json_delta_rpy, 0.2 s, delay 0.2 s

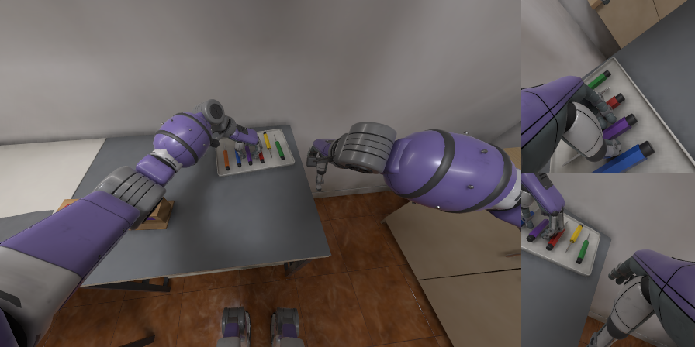R 457 -158 915, 0 0 -100, 100 0 0, 96, tips 15 -12 123, 21 106 124, 4 106 125, -13 107 122. L 597 45 820, 5 1 -100, -21 98 0, 24, tips 15 -27 124, 24 -66 125, 6 -67 125, -10 -40 66. Base. Head 0 54. Camera 153 0 1319, 58 0 -81, 0 -100 0

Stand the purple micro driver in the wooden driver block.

{"left": {"grip": 0.13, "thumb": {"thumb_x": 0.1, "thumb_y": -1.9, "thumb_z": 0.0}, "index": {"index_x": 0.0, "index_y": 3.9, "index_z": 0.1}, "middle": {"middle_x": 0.0, "middle_y": 3.2, "middle_z": 0.0}}}
